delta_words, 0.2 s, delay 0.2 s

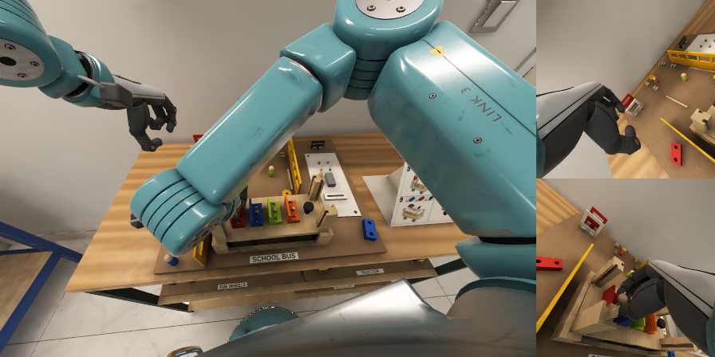R -70 352 210, 7 100 5, 20 -7 98, 12, tips 15 32 124, 24 61 125, 6 58 125. L -212 232 300, 0 100 0, -14 -1 -99, 18, tips 17 -24 106, 17 -70 108, 6 -43 74. Base. Head -16 50. Camera 485, 0 77 64, 100 0 0

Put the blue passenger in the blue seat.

R up 15 open 32t500485500i500515500m500518500 Lt500500500i500500500m500500500 B500500500 E501500
